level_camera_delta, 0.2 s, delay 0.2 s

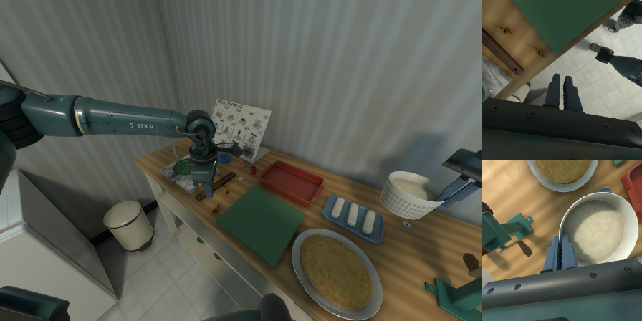R 509 309 274, -27 96 -3, -51 -11 85, 4. L -93 349 345, 0 100 1, -1 1 -100, 8. Base. Head 10 34. Camera 1393, 0 57 82, 100 0 0

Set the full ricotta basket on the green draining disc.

R466515519501485503496 L500500500500500500501 B500500500
